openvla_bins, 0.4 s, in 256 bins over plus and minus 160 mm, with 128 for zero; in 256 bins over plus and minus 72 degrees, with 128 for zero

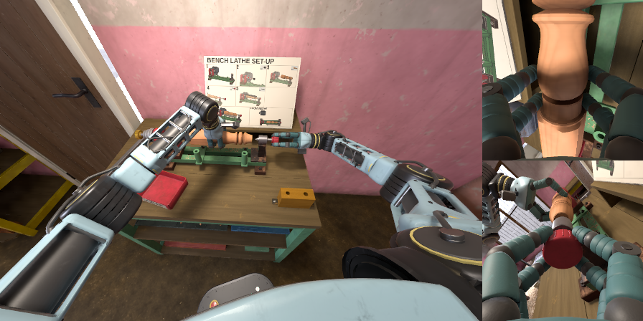R 139 -83 648, -100 -3 5, 5 -8 100, 19, tips 19 -17 130, 19 18 130, -19 18 130, -19 -18 130. L -88 -94 650, 8 22 97, -5 97 -22, 46, tips 19 31 130, 19 -31 131, -19 -29 131, -19 28 130. Base. Head -16 49. Camera 585, 0 -65 -76

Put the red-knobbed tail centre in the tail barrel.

127 128 128 128 128 128 9 128 128 128 128 128 128 128 127 128 128 128 128 128 128 128 128 128 128 72 128 128 128 128 128 128 128 128 128 128 128 128 128 128 128 128 128
